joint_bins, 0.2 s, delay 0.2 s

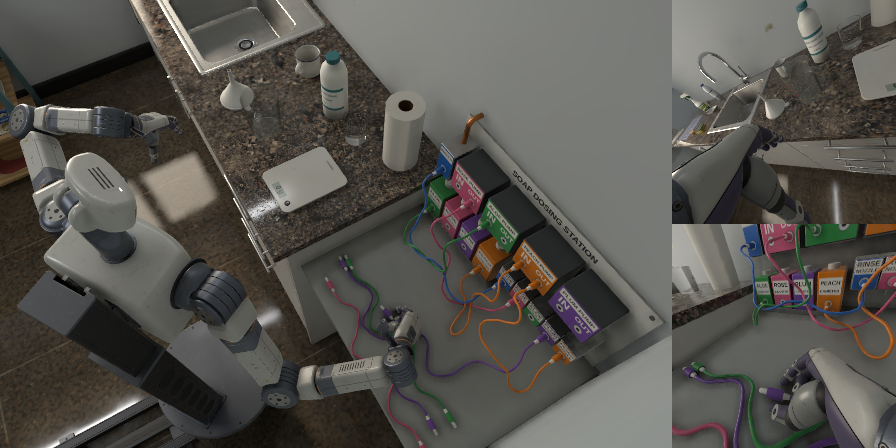R joints -12 24 67 97 75 -93 -6, 318 -551 14, 28 63 -73, 91 -41 0, 15, tips 16 26 125, 15 69 126, 6 44 74, -10 40 66, -21 40 59. L joints 93 60 -60 140 79 -103 75, 402 199 272, 0 0 -100, -100 0 0, 96, tips 15 12 123, 21 -106 124, 4 -106 125, -13 -107 122, -28 -104 102. Torso joints 632. Base. Camera -152 -688 1375, 42 26 -87, 47 -88 -4

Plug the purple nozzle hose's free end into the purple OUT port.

128 128 128 128 128 128 128 15 128 129 128 128 128 128 128 128 128 128 128 128 128 128 128 128 128 128 128 128 128 128 255 128 128 128 128 128 128 128 128 128 128 128 128 128 128 128 128 128 128 128
